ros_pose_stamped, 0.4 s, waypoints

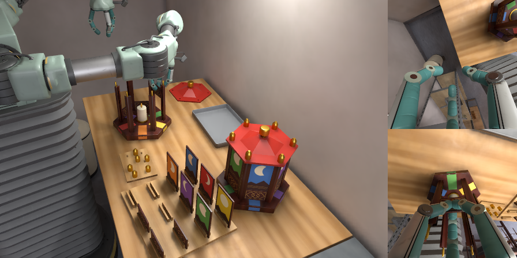R 527 -91 151, -24 -3 -97, -48 -86 14, 2, tips 0 -8 146, 7 2 145, -10 6 147. L 451 222 283, 0 0 -100, 0 -100 0, 43, tips 0 30 147, 25 -15 147, -25 -15 147. Base. Camera 60 -1008 713, 46 66 -60, 83 -55 4
right_pose: {position: {x: 0.5270, y: -0.0906, z: 0.1510}, orientation: {x: 0.959, y: -0.258, z: -0.113, w: 0.045}}
right_gripper: {position: 0.0016}
right_thumb: {thumb_x: 0.0000, thumb_y: -0.0077, thumb_z: 0.1462}
right_index: {index_x: 0.0067, index_y: 0.0019, index_z: 0.1452}
right_middle: {middle_x: -0.0097, middle_y: 0.0064, middle_z: 0.1471}
left_pose: {position: {x: 0.4505, y: 0.2217, z: 0.2829}, orientation: {x: -1.000, y: 0.000, z: 0.001, w: 0.000}}
left_gripper: {position: 0.0434}
left_thumb: {thumb_x: 0.0000, thumb_y: 0.0302, thumb_z: 0.1468}
left_index: {index_x: 0.0255, index_y: -0.0147, index_z: 0.1469}
left_middle: {middle_x: -0.0255, middle_y: -0.0147, middle_z: 0.1469}
base: {forward: 0.0000, left: 0.0000, turn_left: 0.000}

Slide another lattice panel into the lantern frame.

right_pose: {position: {x: 0.5295, y: -0.0900, z: 0.0976}, orientation: {x: 0.944, y: -0.253, z: -0.202, w: 0.073}}
right_gripper: {position: 0.0000}
right_thumb: {thumb_x: 0.0000, thumb_y: -0.0014, thumb_z: 0.1432}
right_index: {index_x: -0.0010, index_y: -0.0003, index_z: 0.1412}
right_middle: {middle_x: 0.0005, middle_y: -0.0005, middle_z: 0.1411}
left_pose: {position: {x: 0.4508, y: 0.2216, z: 0.2827}, orientation: {x: -1.000, y: 0.000, z: 0.000, w: 0.000}}
left_gripper: {position: 0.0436}
left_index: {index_x: 0.0257, index_y: -0.0150, index_z: 0.1470}
left_middle: {middle_x: -0.0258, middle_y: -0.0149, middle_z: 0.1470}
base: {forward: 0.0000, left: -0.0001, turn_left: 0.000}
